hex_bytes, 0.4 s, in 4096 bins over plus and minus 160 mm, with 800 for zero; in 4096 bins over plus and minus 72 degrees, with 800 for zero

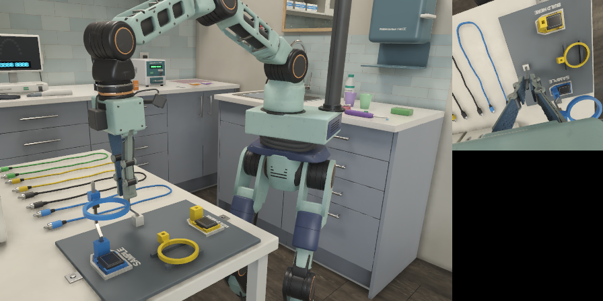R -193 276 672, 4 100 4, 67 1 -74, 12. Camera 367, 1 28 96, 100 -2 0

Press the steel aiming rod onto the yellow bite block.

8028007E0800800800FFD
